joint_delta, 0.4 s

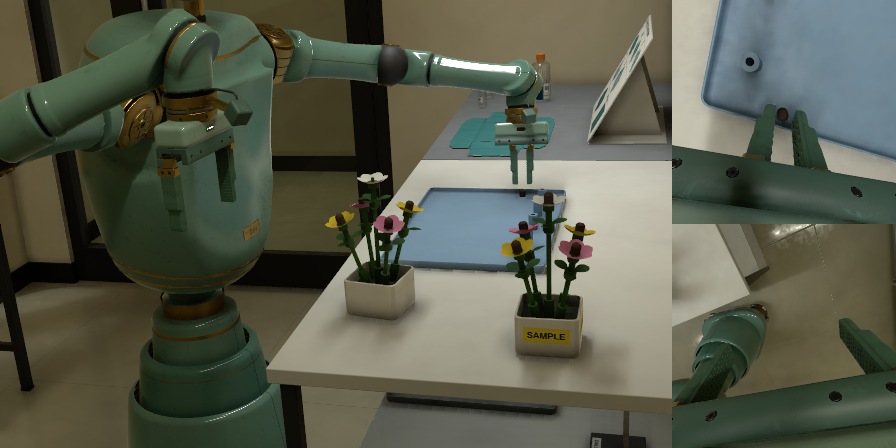R joints 162 87 -128 116 158 -142 85, 361 -441 1083, 0 0 -100, 0 -100 0, 110. L joints 72 61 -66 58 123 -96 -57, 532 509 844, 7 -24 -97, -98 -22 -1, 19. Torso joints 284. Base. Camera 1047 -1427 1457, -42 84 -33, 90 42 -8

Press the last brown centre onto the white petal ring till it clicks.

R500501500500501499501500 L480487503481488526477500 B500500500
